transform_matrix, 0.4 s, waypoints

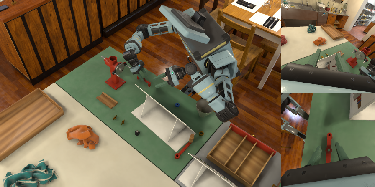R 462 -59 59, -39 41 -82, 73 68 -1, 46. L 504 279 364, 90 -17 -40, -18 -98 1, 49. Base. Camera 925 1241 1501, -21 -61 -76, -95 32 0
right matrix: -0.560 0.729 -0.394 0.462 0.601 0.685 0.412 -0.059 0.570 -0.006 -0.822 0.059; gripper: 0.046
left matrix: 0.392 -0.184 0.901 0.504 -0.060 -0.983 -0.174 0.279 0.918 0.014 -0.396 0.364; gripper: 0.049
base: 0.000 0.000 0.000

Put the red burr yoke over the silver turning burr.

right matrix: -0.566 0.727 -0.388 0.462 0.597 0.686 0.416 -0.063 0.569 0.004 -0.823 0.032
left matrix: 0.392 -0.184 0.902 0.504 -0.060 -0.983 -0.174 0.280 0.918 0.014 -0.396 0.364
